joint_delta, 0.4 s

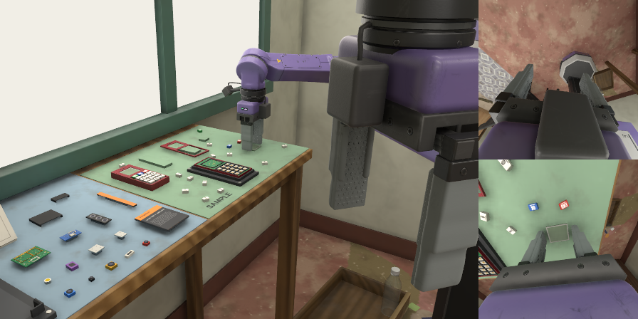R joints 121 131 56 127 29 116 7, 265 -506 16, 0 -1 -100, -71 -70 0, 51. L joints 161 -14 -30 101 47 -82 -10, 462 362 275, 0 0 -100, 0 -100 0, 94. Torso joints 691. Base. Camera 640 590 432, -27 -89 -37, -96 29 1

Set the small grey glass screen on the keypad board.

R502501495498499495502485 B500500500
